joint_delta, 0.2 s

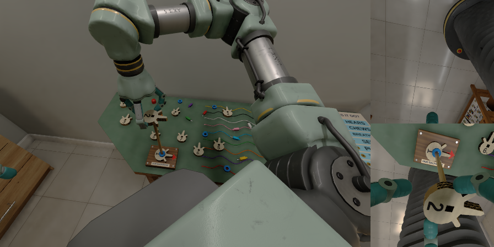R joints 106 33 -89 115 -110 115 13, 408 -120 263, -4 -2 -100, -85 -53 4, 54, tips 0 -33 139, 32 16 140, -33 16 140. L joints 125 54 -94 126 -101 120 -58, 348 241 339, 0 0 -100, 0 -100 0, 142, tips 0 82 147, 71 -41 147, -71 -41 147. Torso joints 327. Base. Head -34 50. Camera 89 -42 597, 53 -36 -77, -56 -83 0

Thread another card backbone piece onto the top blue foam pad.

R488502496507492492508485t500500500i494499498m506499499 L500500500500500500500500 B500500500
